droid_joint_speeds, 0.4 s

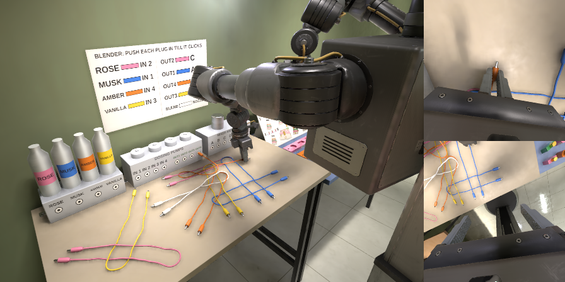R joints 122 -6 -91 121 -69 24 -138, 315 36 312, 0 0 -100, 0 -100 0, 110. L joints 83 8 -115 74 -54 6 61, 556 59 15, -2 -19 -98, -99 12 0, 12. Torso joints 794. Camera -246 603 590, 81 -38 -45, -44 -90 -2

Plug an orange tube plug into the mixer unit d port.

[-0.01, 0.00, -0.01, 0.00, 0.00, -0.01, 0.00, 0.00, 0.36, 0.13, 0.23, 0.37, -0.28, 0.09, 0.49, 1.00, 0.004]
